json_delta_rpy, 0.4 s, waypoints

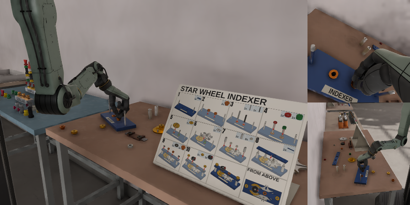R 432 297 48, -5 1 -100, 99 -13 -5, 0, tips 20 51 148, 30 62 149, 7 60 149, -13 50 69. Base. Camera 7 -821 442, 47 84 -27, 87 -49 -1

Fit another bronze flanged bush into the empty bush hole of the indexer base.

{"arm": {"position": {"x": -1.3, "y": -1.2, "z": -12.6}, "rotation": {"roll": -0.2, "pitch": 0.2, "yaw": 0.0}, "thumb": {"thumb_x": 1.0, "thumb_y": 11.3, "thumb_z": -4.3}, "index": {"index_x": -1.4, "index_y": -5.4, "index_z": -2.2}, "middle": {"middle_x": -0.4, "middle_y": -4.8, "middle_z": -2.3}, "ring": {"ring_x": 0.0, "ring_y": 0.8, "ring_z": -1.5}}}
